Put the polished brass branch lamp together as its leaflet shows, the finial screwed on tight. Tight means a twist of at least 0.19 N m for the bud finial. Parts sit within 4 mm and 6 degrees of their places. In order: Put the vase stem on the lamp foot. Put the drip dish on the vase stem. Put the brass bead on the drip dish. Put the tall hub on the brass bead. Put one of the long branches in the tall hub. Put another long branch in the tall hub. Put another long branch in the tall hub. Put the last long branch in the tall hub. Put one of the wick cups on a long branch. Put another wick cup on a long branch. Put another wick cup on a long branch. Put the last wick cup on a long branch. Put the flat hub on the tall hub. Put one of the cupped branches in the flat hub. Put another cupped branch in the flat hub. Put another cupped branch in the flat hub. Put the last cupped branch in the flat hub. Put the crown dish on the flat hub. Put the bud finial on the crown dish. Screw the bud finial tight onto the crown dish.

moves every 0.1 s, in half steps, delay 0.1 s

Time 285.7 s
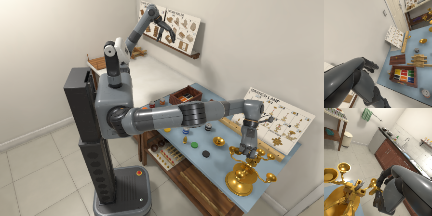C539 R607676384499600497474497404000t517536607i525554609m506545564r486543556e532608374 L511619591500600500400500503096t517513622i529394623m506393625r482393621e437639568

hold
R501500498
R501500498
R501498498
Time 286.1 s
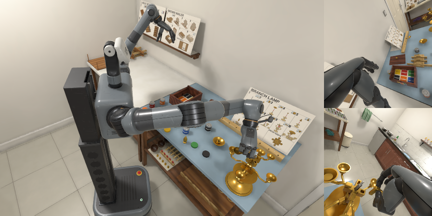C539 R607675384499600497474497404000t518536607i525555609m506545564r486543556e532608374 L511619591500600500400500503096t517513622i529394623m506393625r482393621e437639568

hold
hold
R500500500
hold
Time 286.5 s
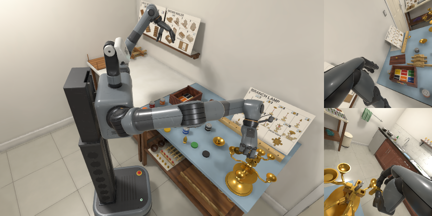C539 R607675384499600497474497404000t518536607i525555609m506545564r486543556e532608374 L511619591500600500400500503096t517513622i529394623m506393625r482393621e437639568

R506502499493502502500
R518504499484502508500
R524510501479502511500
R523512503480502510500
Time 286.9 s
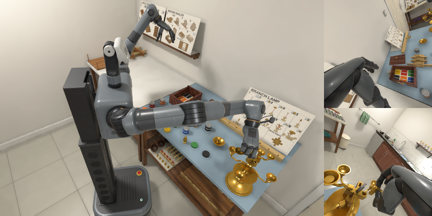C539 R609676383496599490473489404000t518536607i525555609m506545564r486543556e534611379 L510619591500600500400500503096t517513622i529394623m506393625r482393621e437639568

R516512502485502506500
R506508499
R500506497
R498504499
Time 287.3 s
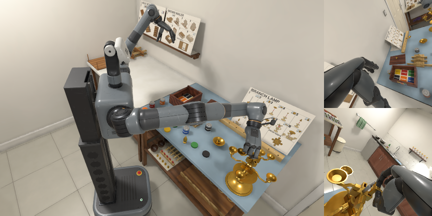C539 R612678383491598481472480406000t518535607i525555609m506545564r486543556e538620388 L511619591500600500400500503096t517513622i529394623m506393625r482393621e436639568

R498504499
R500502500
R500500500
hold
